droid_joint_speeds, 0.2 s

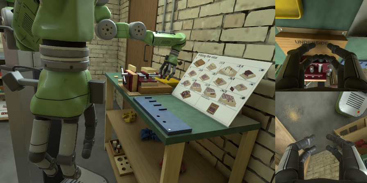R joints 26 -13 78 43 127 138 -9, 468 -385 961, 0 0 -100, -35 94 1, 27, tips 18 -22 147, 18 22 147, -18 22 147, -18 -22 147. L joints 47 14 67 10 57 -143 147, 386 515 941, -21 -24 -95, 73 -68 1, 30, tips 18 23 146, 18 -23 147, -18 -13 144, -18 15 145. Torso joints 772. Base. Camera 646 -554 1153, -37 88 -29, 91 40 8

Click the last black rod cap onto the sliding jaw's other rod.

[0.00, 0.00, 0.00, 0.00, 0.00, 0.00, 0.00, 0.78, 0.000, 0.000, 0.000, 0.000, 0.000, 0.000, 0.000, 0.000, 0.000, 0.000, 0.000, 0.000, 0.00, 0.00, 0.00, 0.00, 0.00, 0.00, 0.00, 0.76, 0.000, 0.000, 0.000, 0.000, 0.000, 0.000, 0.000, -0.046, 0.018, 0.000, 0.049, 0.019, 0.000, 0.000, 0.000, 0.00]
